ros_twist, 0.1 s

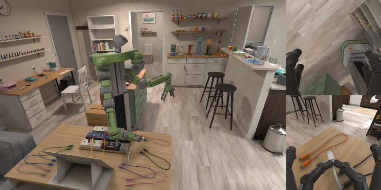R 618 -180 914, 15 87 -47, 98 -17 0, 126, tips 18 -84 142, 18 82 143, -18 8 146, -18 -8 144. L 363 385 990, 0 0 -100, 0 -100 0, 126, tips 18 74 147, 18 -74 147, -18 -74 147, -18 74 147. Base. Camera 1457 -771 1775, -73 54 -43, 61 79 -4

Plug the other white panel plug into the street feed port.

right_twist: {linear: {x: -0.005, y: -0.005, z: 0.106}, angular: {x: -0.27, y: 0.16, z: -0.05}}
right_gripper: {position: 0.126}
right_thumb: {thumb_x: 0.000, thumb_y: 0.000, thumb_z: 0.000}
right_index: {index_x: 0.000, index_y: 0.000, index_z: 0.000}
right_middle: {middle_x: 0.000, middle_y: 0.000, middle_z: 0.000}
right_ring: {ring_x: 0.000, ring_y: 0.000, ring_z: 0.000}
left_twist: {linear: {x: 0.000, y: 0.000, z: 0.000}, angular: {x: 0.00, y: 0.00, z: 0.00}}
left_gripper: {position: 0.126}
left_thumb: {thumb_x: 0.000, thumb_y: 0.000, thumb_z: 0.000}
left_index: {index_x: 0.000, index_y: 0.000, index_z: 0.000}
left_middle: {middle_x: 0.000, middle_y: 0.000, middle_z: 0.000}
left_ring: {ring_x: 0.000, ring_y: 0.000, ring_z: 0.000}
cmd_vel: {linear: {x: 0.000, y: 0.000}, angular: {z: 0.00}}
